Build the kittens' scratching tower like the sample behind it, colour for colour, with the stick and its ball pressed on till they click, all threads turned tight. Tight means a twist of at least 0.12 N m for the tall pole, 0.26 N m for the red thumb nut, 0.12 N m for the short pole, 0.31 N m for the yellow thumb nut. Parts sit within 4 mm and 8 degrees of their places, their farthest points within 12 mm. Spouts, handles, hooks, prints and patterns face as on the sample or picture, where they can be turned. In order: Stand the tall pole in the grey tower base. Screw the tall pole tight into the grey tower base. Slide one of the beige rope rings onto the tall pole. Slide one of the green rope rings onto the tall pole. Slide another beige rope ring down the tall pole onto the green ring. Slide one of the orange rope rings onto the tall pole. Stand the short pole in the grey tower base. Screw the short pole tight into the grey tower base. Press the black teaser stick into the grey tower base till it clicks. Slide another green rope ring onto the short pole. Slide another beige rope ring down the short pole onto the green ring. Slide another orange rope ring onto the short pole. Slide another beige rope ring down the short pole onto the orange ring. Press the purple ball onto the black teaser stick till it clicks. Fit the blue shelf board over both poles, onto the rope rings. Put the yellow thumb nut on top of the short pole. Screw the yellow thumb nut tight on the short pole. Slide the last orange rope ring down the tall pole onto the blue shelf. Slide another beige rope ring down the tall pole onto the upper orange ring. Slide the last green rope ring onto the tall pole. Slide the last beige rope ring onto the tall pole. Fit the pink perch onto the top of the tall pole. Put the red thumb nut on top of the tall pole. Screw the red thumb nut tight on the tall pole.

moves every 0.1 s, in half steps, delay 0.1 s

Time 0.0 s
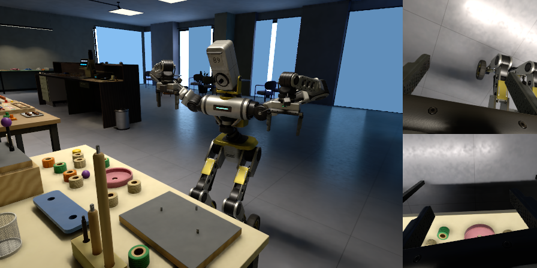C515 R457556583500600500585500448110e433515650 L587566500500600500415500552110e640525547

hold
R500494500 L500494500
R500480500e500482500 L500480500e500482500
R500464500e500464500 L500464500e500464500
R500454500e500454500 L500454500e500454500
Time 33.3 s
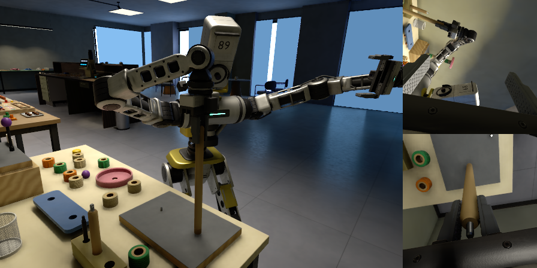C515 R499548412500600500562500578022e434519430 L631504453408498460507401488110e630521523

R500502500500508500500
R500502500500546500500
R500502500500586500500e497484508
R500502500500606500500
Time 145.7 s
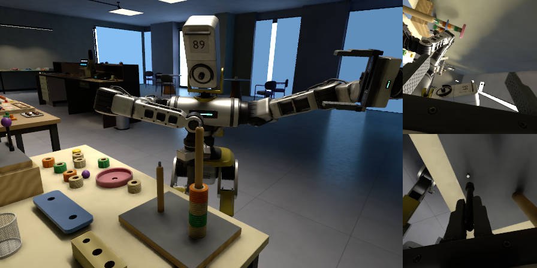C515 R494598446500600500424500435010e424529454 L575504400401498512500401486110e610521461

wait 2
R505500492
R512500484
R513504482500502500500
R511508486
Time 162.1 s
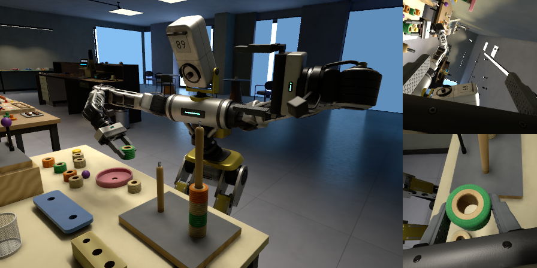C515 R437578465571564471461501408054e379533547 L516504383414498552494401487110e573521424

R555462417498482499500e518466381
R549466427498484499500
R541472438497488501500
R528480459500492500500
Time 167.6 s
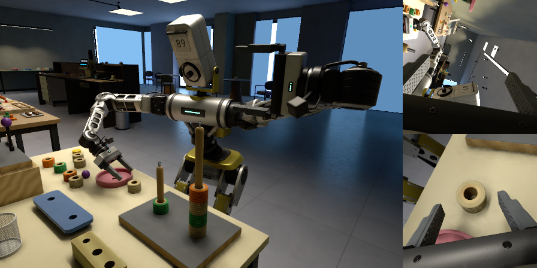C515 R424611489574565482477500403078e380547565 L516504383414498552494401487110e574520424

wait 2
R507510497
R515522495
R526536493
R533544493e493504467
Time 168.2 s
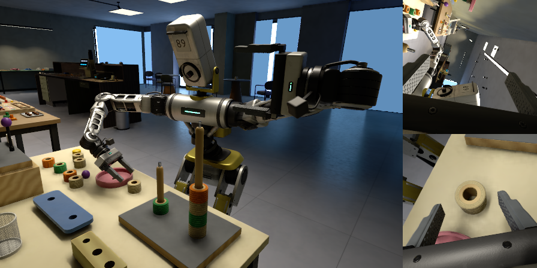C515 R425614489574565482477500403078e380548564 L516504383414498552494401487110e574520424

R531542491
R526536493
R519528496
R514520497
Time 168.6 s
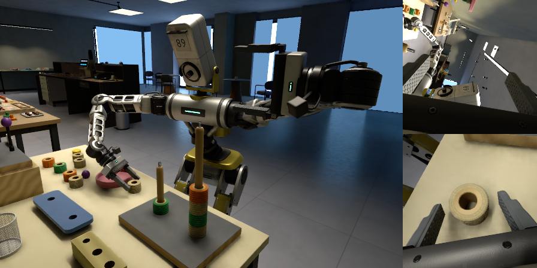C515 R432622487574564482477500403078e378549557 L516504383414498552494401487110e574520424

R507510497
R503504499
hold
R499500502498500499460
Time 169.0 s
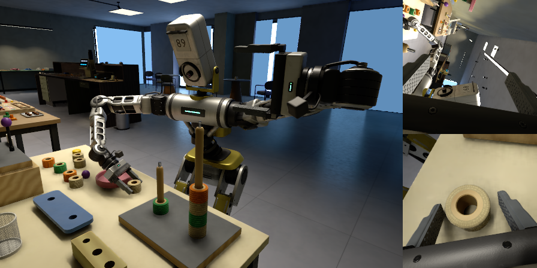C515 R434625487574565482477500403078e378550555 L516504383414498552494401487110e574520424

R500500500498500499460
R500500500500500500460
R500498500500500500490
R500498500500500500490
R500500500500500500490
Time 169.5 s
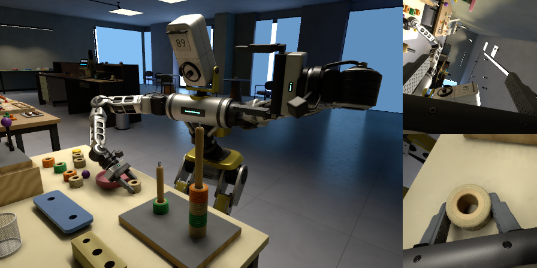C515 R434625487575564482477500403054e378551555 L516504383414498552494401487110e574520424

hold
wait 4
R500488500
R501474498
R503452492
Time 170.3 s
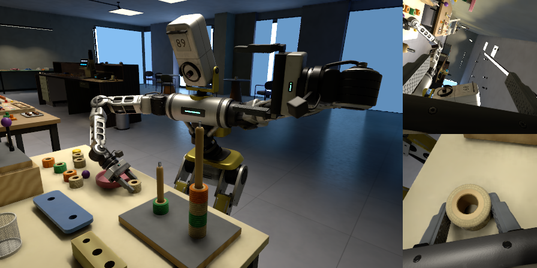C515 R434624487574564482477500403054e378550556 L516504383414498552494401487110e574520424

R506436483
R514426466
R520426449e495472464 Le498500499
R525426438501500498500
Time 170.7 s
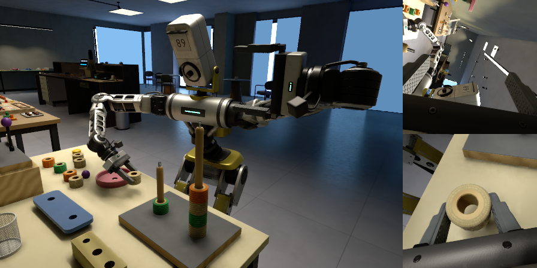C515 R435612483574564482477499403054e378547556 L516504383414498552494401487110e574520424

R528426433
R528426433
R528426433
R527426432
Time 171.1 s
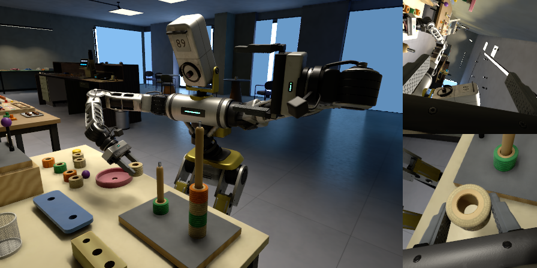C515 R441596469575564482477500403054e378540544 L516504383414498552494401487110e574520424

R528428433e513464435
R527430434e517462435
R526432436e519462443
R523440446
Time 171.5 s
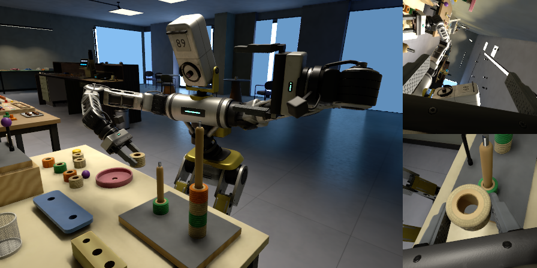C515 R447580454575564482477500403054e380533530 L516504383414498552494401487110e574520424

R518452457
R511468471
R507480481
hold
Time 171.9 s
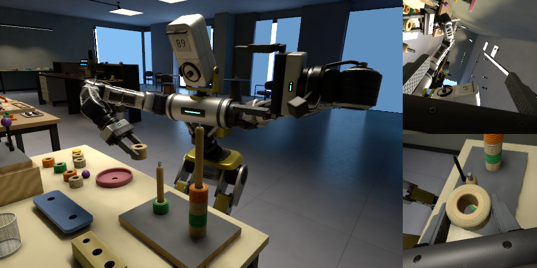C515 R451569444575564482477500403054e384528521 L516504383414498552494401487110e574520424

R501498498
hold
hold
R511500498
R525500494
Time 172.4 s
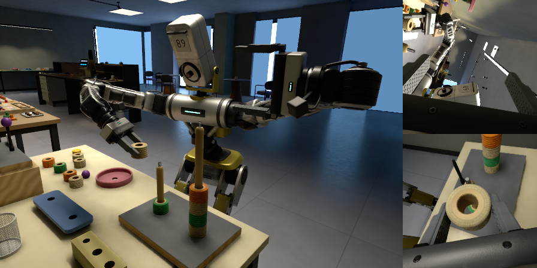C515 R452569444575564482477500403054e384527521 L516504383414498552494401487110e574520424

R541502491
R555502488
R561504486
R557506489
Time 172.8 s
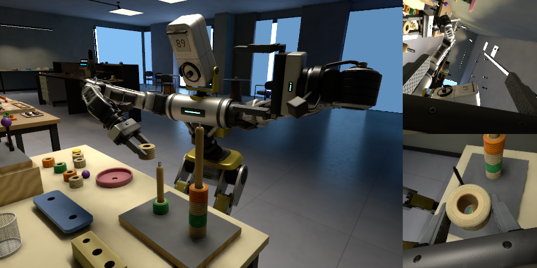C515 R462569441575564482477500403054e388526514 L516504383414498552494401487110e574520424

R539516491
R519530496
R506542499e501512491
R500550500
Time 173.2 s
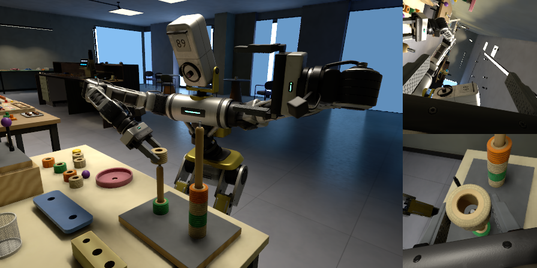C515 R469574440575564482476500403054e389527510 L516504383414498552494401487110e574520424

R500564500
R500582500
R500594500499502502500
R498598499
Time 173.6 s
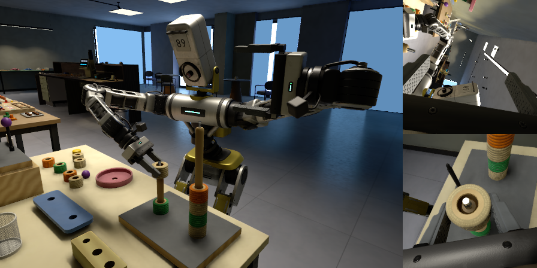C515 R469587440575564482477500403054e389533508 L516504383414498552494401487110e574520424

R500588500500500500500
R500570500e506536487
R500546500
R498526499
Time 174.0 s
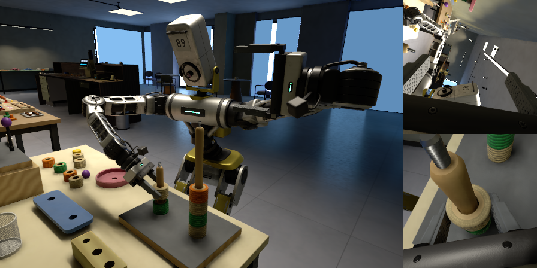C515 R469605440575564482476500403054e390544505 L516504383414498552494401487110e574520424

hold
hold
hold
R499502502502500501518
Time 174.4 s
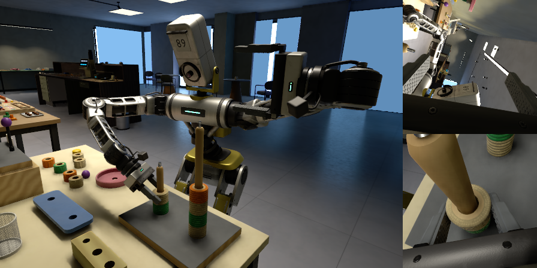C515 R469608440575564482476500403054e390545504 L516504383414498552494401487110e574520424

hold
R500500500500500500500
hold
R494496501
R483490504
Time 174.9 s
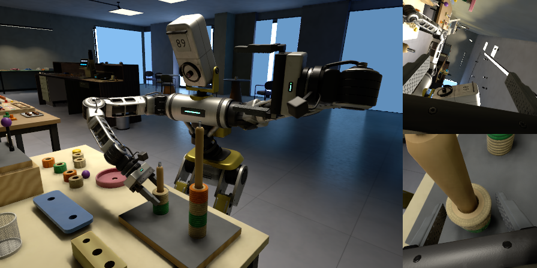C515 R469609440574564482476500403072e390545505 L516504383414498552494401487110e574520424

R464480508
R443472516
R428468528500508500500
R418472543500518500500
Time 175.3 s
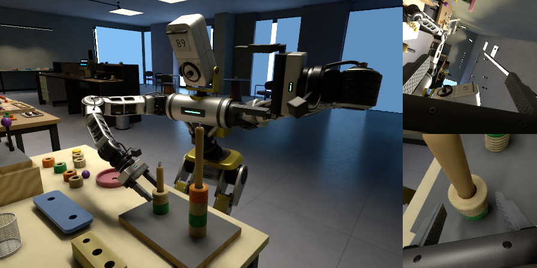C515 R461605442574564482476500403072e386544510 L516504383414498552494401487110e574520424

R414480557500526500500
R413488563500532500500e470484623
R412496565500534500506e481490628
R412502565500534500500e492500629
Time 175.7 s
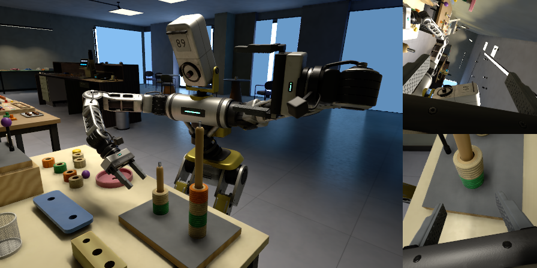C515 R443600453570564468459499409072e379540533 L516504383415498552494401487110e574520424

R411506567500532500500
R411508567501532498500
R411510567503534499500
R410510568502534501500
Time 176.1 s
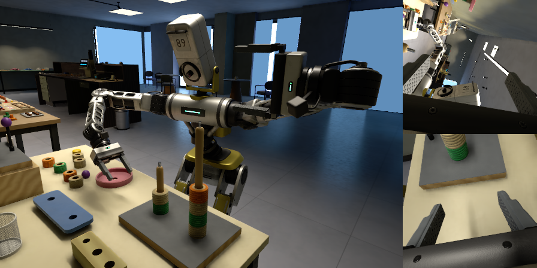C515 R424601467560564451437500422078e379543561 L516504383415498552494401487110e574520424

R409510570500534500500
R409510570500534500500
R410510568502534501500
R408508567502534501500
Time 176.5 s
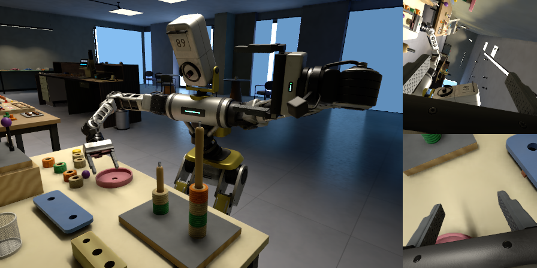C515 R404603482546564438419500441078e389549585 L516504383414498552494401487110e574520424

R407508569500534500500e555522563
R407510569500534500500
R409510570500534500500
R409508570500534500500
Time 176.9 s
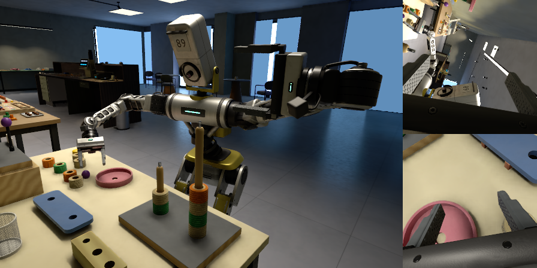C515 R384605497528564429407500463078e400553599 L516504383414498552494401487110e574520424

R409508570500534500500e533512526
R407510572502534501500e528512520
R406510571500534500500e519512512
R406508571500534500500e514508509
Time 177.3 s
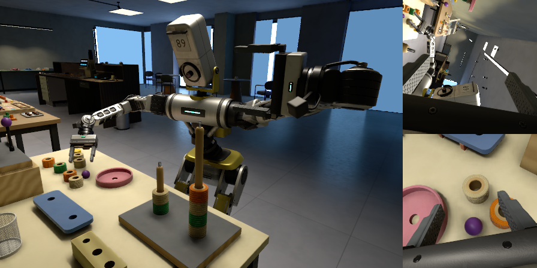C515 R364607513509564424401500488078e408555605 L516504383414498552494401487110e574520424

R407508572500534500500e508506505
R409508573502534501500e502504501
R407508572502534501500e499506497
R406508573500534500500
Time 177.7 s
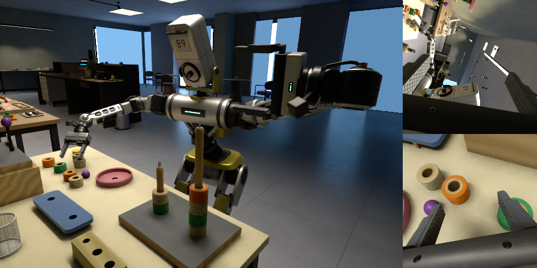C515 R342609530488564424401500516078e409557606 L516504383414498552494401487110e574520424

R408510574500534500500
R409510573500534500500
R417506568500532500500
R429506557502528501500
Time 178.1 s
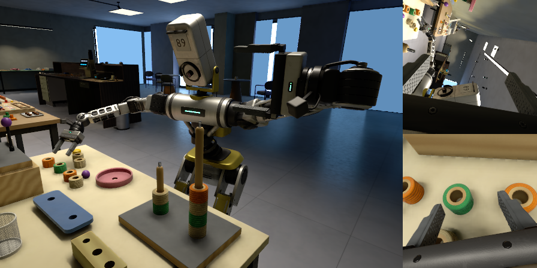C515 R322611546470564430408501540078e405557603 L516504383414498552494401487110e574520424

R446506544502520501500
R466504528500512500500
R481500514500508500500
R494500506
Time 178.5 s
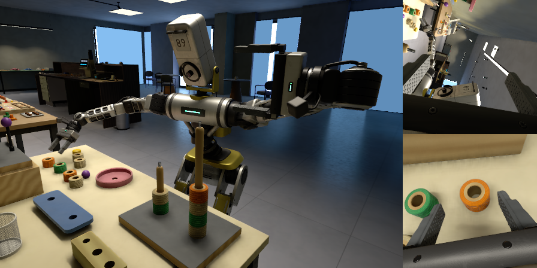C515 R312612554461564434414501552078e402557600 L516504383414498552494401487110e574520424

hold
hold
hold
hold
R494510494
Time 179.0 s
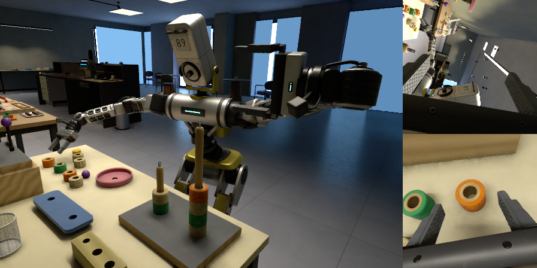C515 R311611555460564435415500553078e402557600 L516504383414498552494401487110e574520424

R491522485
R484534473501498503500e477516476
R481542469e474520470
R484536476
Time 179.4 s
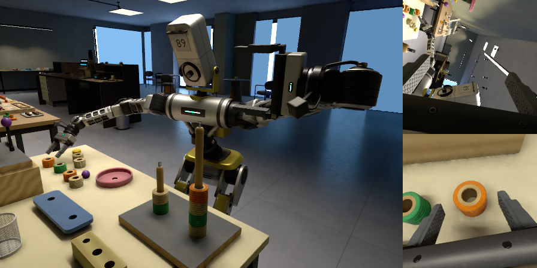C515 R308618550460564435415499552078e398560595 L516504383414498552494401487110e574520424

R491522485
R494512494e502534489
R493514493e514570485
R493520489e512576477
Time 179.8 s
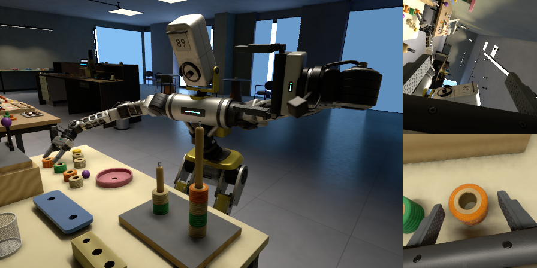C515 R306622548460564435415499552078e398568592 L516504383414498552494401487110e574520424

R492522486e504558472
R496512491e501532479
hold
R500500500
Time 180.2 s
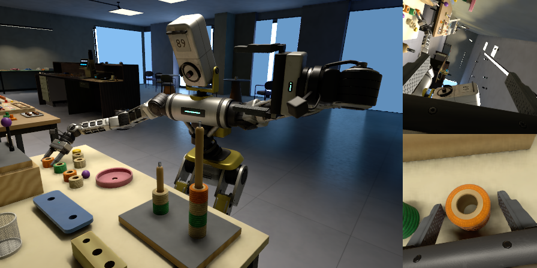C515 R306625545460564435415499552078e398576588 L516504383415498552494401487110e574520424

R498500499500500500460
R498500499500500500460
R500500500500500500460
R502500501500500500490
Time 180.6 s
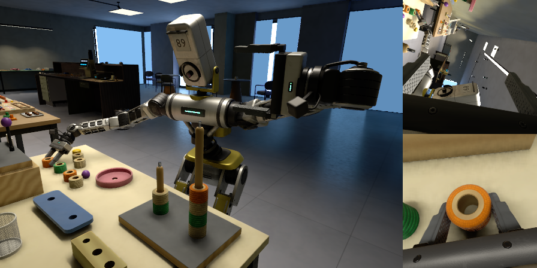C515 R305625545460564435415499552054e398576587 L516504383414498552494401487110e574520424

R500500500500500500490
R500500500500500500490
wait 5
R500488500
R504474498
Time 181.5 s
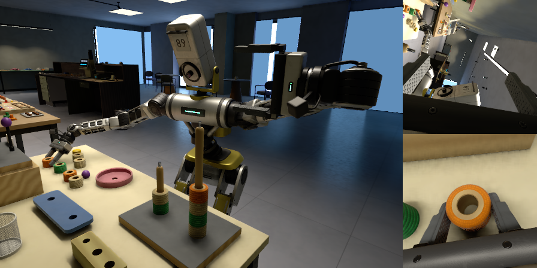C515 R306625545460564435415500552054e398576588 L516504383414498552494401487110e574520424

R514454490500496500500
R527446479500490500500
R550448463500484500500
R570458449500478500500e528502530
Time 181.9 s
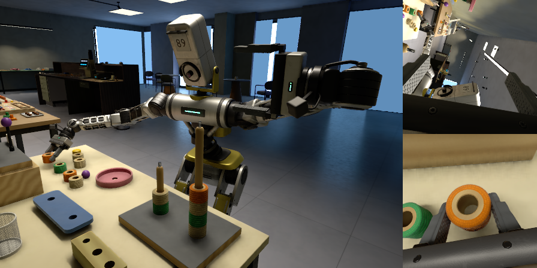C515 R310615542463564433412499548054e401571594 L516504383414498552494401487110e574520424

R584466442500472500500e529508525
R589470438498470499500e525506520
R593472436498470499500e522502518
R593472436500470500500e516502512
